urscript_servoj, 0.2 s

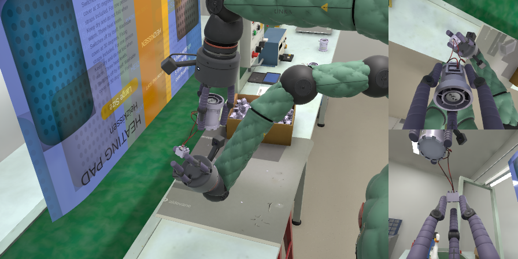R joints -18 72 18 64 127 109 -23, 584 219 388, 11 59 80, 61 -68 42, 25. L joints -14 8 8 85 -25 76 -111, 522 196 488, 16 4 -99, 77 -63 10, 48. Torso joints 232. Camera 259 896 937, 33 -78 -54, -93 -36 -5
servoj([-0.3187, 1.2516, 0.3079, 1.1250, 2.2162, 1.9109, -0.4071]) # right
rq_move(192) # right
servoj([-0.2487, 0.1473, 0.1390, 1.4918, -0.4350, 1.3179, -1.9338]) # left
rq_move(136) # left
set_torso([0.232])

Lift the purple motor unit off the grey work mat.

servoj([-0.3204, 1.2536, 0.3052, 1.1212, 2.2189, 1.9071, -0.4053]) # right
rq_move(255) # right
rq_move(159) # left
